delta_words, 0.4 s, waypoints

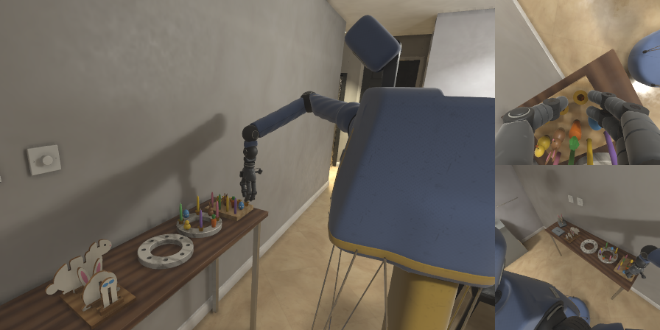R 12 577 1442, -5 100 8, 41 10 -91, 33, tips 0 -28 176, 15 27 178, -15 27 178. Base. Camera 659, 1 26 96, 100 -3 0

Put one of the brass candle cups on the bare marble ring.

R down 32 tipaway 0 open 1t500500500i500500500m500500500
